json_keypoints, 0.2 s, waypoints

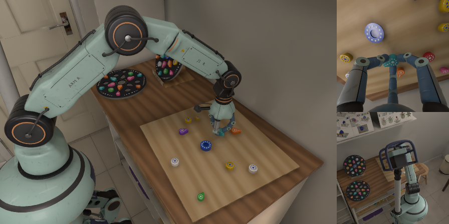R 544 -179 61, 0 0 -100, 87 50 0, 21, tips 0 -18 145, 16 9 145, -16 9 145. Base. Camera 66 -633 721, 37 66 -66, 85 -52 -5
{"arm": {"points": [543.5, -178.8, 181.5, 525.9, -188.7, 61.4, 561.2, -168.4, 61.5], "thumb": [0.0, -18.3, 145.1], "index": [15.9, 9.4, 144.8], "middle": [-15.6, 9.4, 145.5]}, "base": [0.0, 0.0, 0.000]}

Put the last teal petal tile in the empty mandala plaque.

{"arm": {"points": [529.1, -118.9, 182.5, 517.7, -125.3, 62.5, 540.7, -113.0, 62.5], "thumb": [0.0, 6.6, 130.2], "index": [-15.0, -8.6, 121.8], "middle": [15.4, -9.5, 120.5]}, "base": [0.0, 0.4, 0.000]}
